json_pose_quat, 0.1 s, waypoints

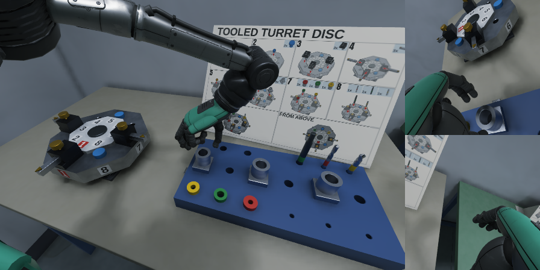R 372 -401 306, 0 1 -100, 90 -43 0, 96, tips 15 -12 123, 21 106 124, 4 106 125, -13 107 122, -28 104 102. L 456 135 86, 0 1 -100, 25 -97 -1, 54, tips 15 -12 124, 24 -81 125, 6 -81 125, -10 -40 66, -22 -39 59. Base. Head 17 32. Camera 152 26 386, 72 25 -64, 29 -96 -5
{"right": {"position": [0.372, -0.401, 0.306], "rotation": [0.003, -0.844, -0.536, -0.002], "gripper": 0.096, "thumb": [0.015, -0.012, 0.123], "index": [0.021, 0.106, 0.124], "middle": [0.004, 0.106, 0.125], "ring": [-0.013, 0.107, 0.122], "little": [-0.028, 0.104, 0.102]}, "left": {"position": [0.456, 0.135, 0.086], "rotation": [0.003, -0.992, -0.124, -0.001], "gripper": 0.054, "thumb": [0.015, -0.012, 0.124], "index": [0.024, -0.081, 0.125], "middle": [0.006, -0.081, 0.125], "ring": [-0.010, -0.040, 0.066], "little": [-0.022, -0.039, 0.059]}, "base": [0.000, 0.000, 0.000], "head": [0.300, 0.555]}

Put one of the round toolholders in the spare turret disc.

{"right": {"position": [0.372, -0.401, 0.307], "rotation": [0.003, -0.844, -0.536, -0.001]}, "left": {"position": [0.458, 0.135, 0.047], "rotation": [0.003, -0.992, -0.124, 0.000], "thumb": [0.015, -0.013, 0.124], "index": [0.024, -0.080, 0.125], "ring": [-0.010, -0.041, 0.066], "little": [-0.021, -0.039, 0.058]}, "head": [0.285, 0.557]}
